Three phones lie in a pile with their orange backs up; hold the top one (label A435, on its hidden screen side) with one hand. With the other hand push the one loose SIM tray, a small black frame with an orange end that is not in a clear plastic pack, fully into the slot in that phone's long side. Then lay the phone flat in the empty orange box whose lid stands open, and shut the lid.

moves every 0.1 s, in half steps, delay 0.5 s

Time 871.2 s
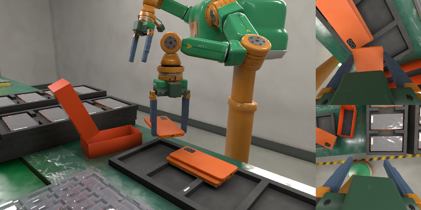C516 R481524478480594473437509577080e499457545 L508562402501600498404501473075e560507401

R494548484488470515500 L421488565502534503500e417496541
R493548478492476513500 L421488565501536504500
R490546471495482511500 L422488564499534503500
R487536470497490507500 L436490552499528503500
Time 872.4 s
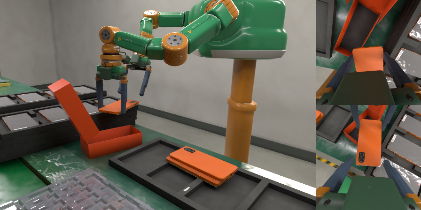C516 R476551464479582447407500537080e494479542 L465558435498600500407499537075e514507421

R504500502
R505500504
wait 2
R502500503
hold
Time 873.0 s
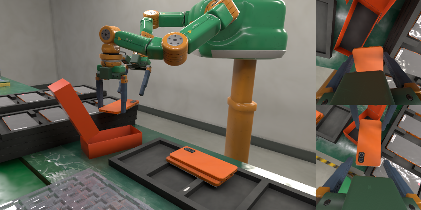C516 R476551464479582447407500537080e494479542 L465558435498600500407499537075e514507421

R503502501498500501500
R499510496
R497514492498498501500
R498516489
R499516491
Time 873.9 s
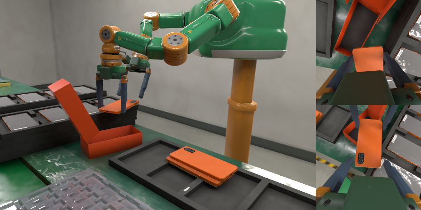C516 R476553462479581446407500537080e494481541 L465558435498600500407499537075e514507421

hold
hold
R502500503500500500460
R502500503500500500460
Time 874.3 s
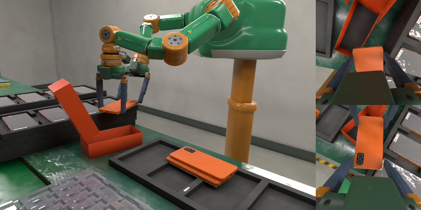C516 R475557461479581446407500537080e494484539 L465558435498600500407499537075e514507421

R502498503500500500490
R504498502500500500490
R504500502500500500490
hold
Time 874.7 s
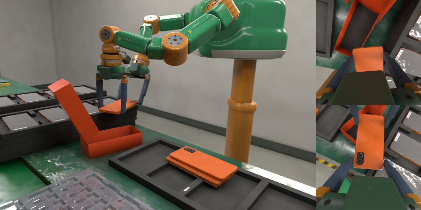C516 R475558461478582446407499536078e494485538 L465558435498600500407499537075e514507421

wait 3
R502496503 L501494502
R504484502e499484498 L501484502e497484499
R504470502e499468498 L503468501e497468499
R504456502e500456500 L504454502e498458501
R504450502e500452500 L504448502e497456502
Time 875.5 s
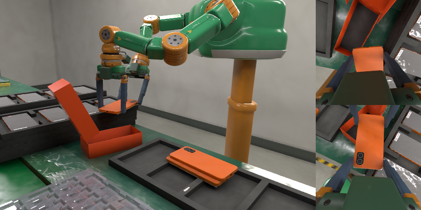C516 R475558461478582447407499536074e494485539 L465558435499600500407499537075e514507421

R504452502e500456500 L504452502e497456502
R504458502e500460500 L502458503e497458502
R502464503e500462500 L501462502e498460501
R501462502e500462500 L503462501e498462501
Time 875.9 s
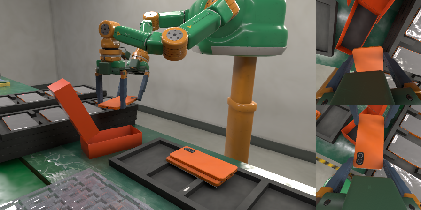C516 R475554461478582447407499536074e494481538 L465553435499600500407499537075e514503421

R504464502e500464500 L504464502e499464503
R504468502e502468499 L504468502e499464503
R504480502e501476497 L504478502e499470503
hold
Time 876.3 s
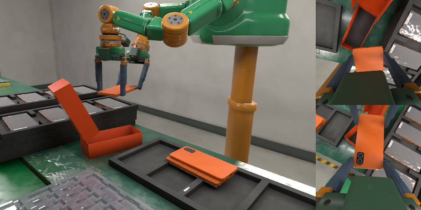C516 R475543461478582447407499536074e494471539 L465543435499600500407499537075e514494421

hold
hold
L501496502
hold
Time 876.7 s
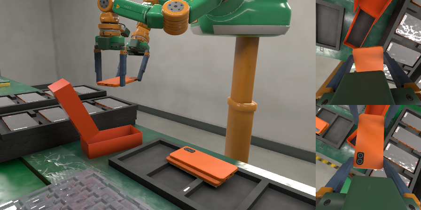C516 R475537461479582447407499536074e494463539 L465536435499600500407499537075e514486421

L504498502500500500510
hold
hold
R502496503498500501500
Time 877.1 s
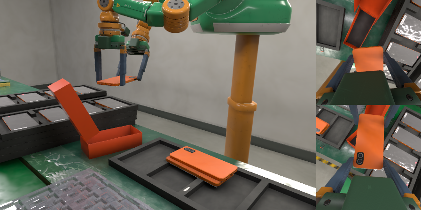C516 R475536461479582447407499536074e494462538 L465536435499600500407499537075e514484421

L502492503
L502480503
L507464500
L516450499498502501500e498474482
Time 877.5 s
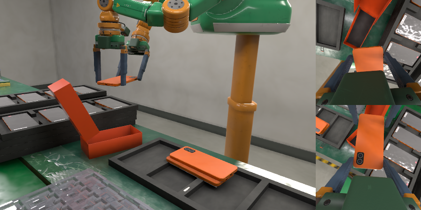C516 R475536461479582447407499536074e494462538 L465536435499600500407499537080e514484421

L534456494493506500500e508468466
L564478484486512497500e527474451
L588498477482516498500e542478443
R503498501498500501500 L601508475479518494500e549472443
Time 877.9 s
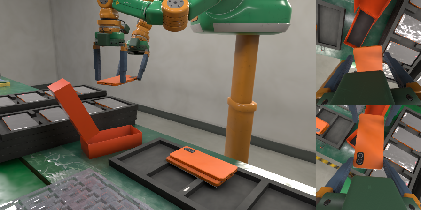C516 R475536462479582447407499536074e494462538 L465533435499600500407499537080e514483421

L604514476479520494500e548472453
L601518475479518494500e549482462
R502498503 L594530475478516500460e550494471
L581550477479514509460e552502477
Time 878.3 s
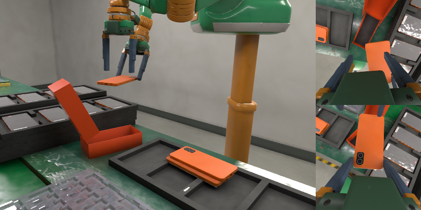C516 R475536462479582447407499536074e494462538 L472526433498600494409501542080e517478413

L569566480481514518460
L564572484481512522500
L560574486484512523500
L556574487483512526500
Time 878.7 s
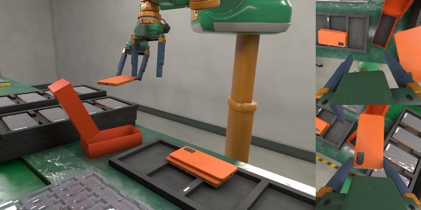C516 R475536461479582446407499536074e494462538 L496529426496597476417510554079e529473402

L556574487483512526500
L553572489484512523500
L543570493487510521500
L528570498493508512500
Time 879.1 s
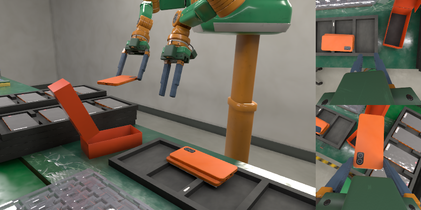C516 R475536461479582447407499536074e494462538 L511544421479591463421507561028e540476398

L513562501498504504500
L506548501e493522519
L501530502
hold
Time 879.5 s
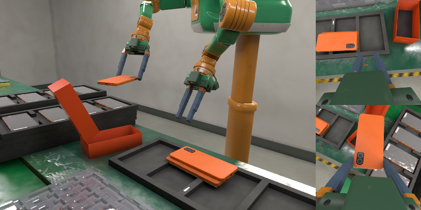C516 R475536461479582447407499536074e494462538 L523561417460579455426501568028e549485401

hold
L503498501500500500500
hold
L501500502
